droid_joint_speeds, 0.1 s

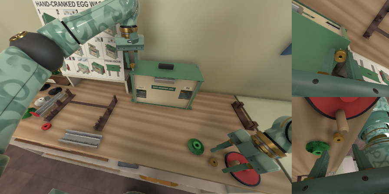R joints 36 74 -32 131 133 -91 -39, 335 -228 53, -21 55 -81, -94 -35 0, 51. L joints 114 22 -80 64 144 -136 111, 618 162 235, 0 0 -100, -27 96 0, 25. Torso joints 220. Base. Head 11 45. Camera 199 15 455, 69 13 -71, 19 -98 0

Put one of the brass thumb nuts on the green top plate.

[-0.17, -0.06, -0.05, -0.08, -0.21, 0.11, -0.16, 0.53, -0.04, 0.03, 0.01, 0.07, -0.05, 0.05, 0.00, 0.86, 0.000, 0.000, 0.000, 0.00, 0.00, 0.00]
